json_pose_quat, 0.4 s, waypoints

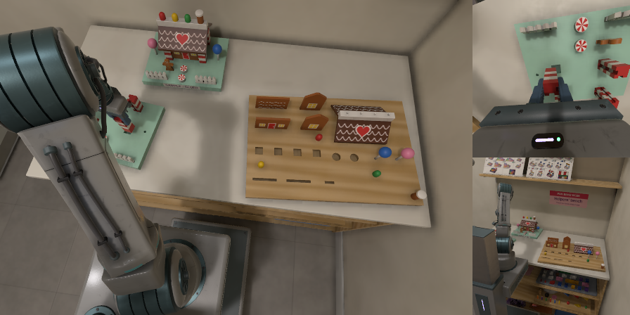R 470 259 107, 0 -1 -100, 17 99 -1, 26. Base. Camera 144 -149 797, 34 5 -94, 13 -99 0
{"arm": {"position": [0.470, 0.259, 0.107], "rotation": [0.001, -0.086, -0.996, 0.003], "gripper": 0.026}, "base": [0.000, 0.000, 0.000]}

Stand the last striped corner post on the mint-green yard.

{"arm": {"position": [0.471, 0.273, 0.097], "rotation": [0.000, -0.067, -0.998, 0.001], "gripper": 0.000}}
